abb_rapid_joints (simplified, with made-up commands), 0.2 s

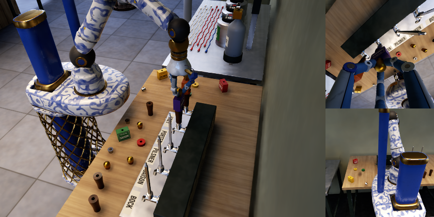R joints -26 27 -45 92 21 69 134, 525 -60 304, 0 0 -100, -93 -38 0, 21, tips 0 -18 145, 18 8 146, -14 11 146. Torso joints 573. Base. Camera 763 -865 941, -27 70 -66, 94 33 -4
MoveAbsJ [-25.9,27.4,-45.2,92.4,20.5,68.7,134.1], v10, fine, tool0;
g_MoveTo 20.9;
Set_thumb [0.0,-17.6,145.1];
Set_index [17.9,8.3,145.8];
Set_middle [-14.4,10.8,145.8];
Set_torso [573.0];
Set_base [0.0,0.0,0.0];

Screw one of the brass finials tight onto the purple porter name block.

MoveAbsJ [-25.3,27.2,-44.4,92.4,20.1,68.5,130.9], v20, fine, tool0;
g_MoveTo 2.8;
Set_thumb [0.0,-17.7,144.2];
Set_index [17.9,7.3,145.8];
Set_middle [-13.4,10.8,145.8];
Set_base [-0.1,0.0,0.0];
